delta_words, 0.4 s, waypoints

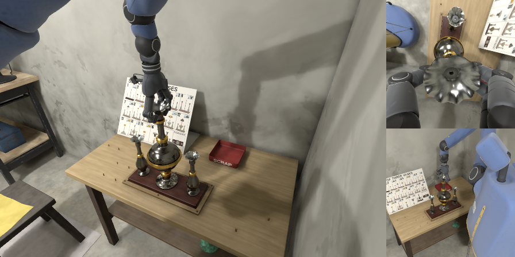R -136 404 711, 2 100 4, 34 -5 94, 21, tips 0 -23 158, 15 21 159, -15 21 159. Base. Camera 1493, -1 54 84, 100 2 0

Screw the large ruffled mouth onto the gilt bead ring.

R near 1 tipaway 0 open 71t500453523i500548522m500549522
